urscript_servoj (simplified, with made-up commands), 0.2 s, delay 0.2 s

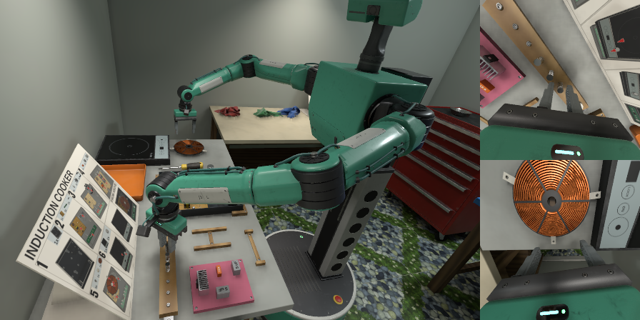R joints 87 58 -112 73 96 -67 -85, 636 -517 68, 0 0 -100, 99 17 0, 80. L joints 83 26 -108 60 96 -69 79, 735 234 47, -1 0 -100, 71 -71 0, 25. Torso joints 681. Base. Camera 724 764 661, -27 -82 -50, -96 25 12
right: servoj([1.5255, 1.0179, -1.9473, 1.2821, 1.6690, -1.1609, -1.4890])
right: rq_move(68)
left: servoj([1.4524, 0.4602, -1.8875, 1.0505, 1.6674, -1.1991, 1.3753])
left: rq_move(197)
set_torso([0.681])
set_base([0.000, 0.000, 0.0000])

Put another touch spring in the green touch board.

left: servoj([1.4519, 0.4587, -1.8873, 1.0488, 1.6672, -1.2001, 1.3753])
left: rq_move(255)
